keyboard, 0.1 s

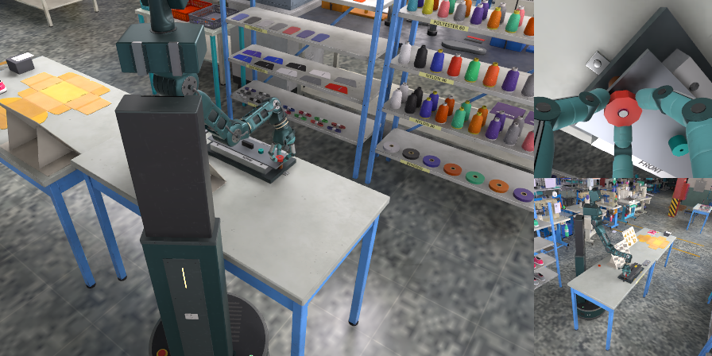R 45 1129 1566, -11 99 5, -90 -13 41, 29, tips 0 -23 152, 19 11 152, -20 11 152. Base. Camera 1204, -1 62 78, 100 1 0

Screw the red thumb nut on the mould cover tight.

> e11 x15
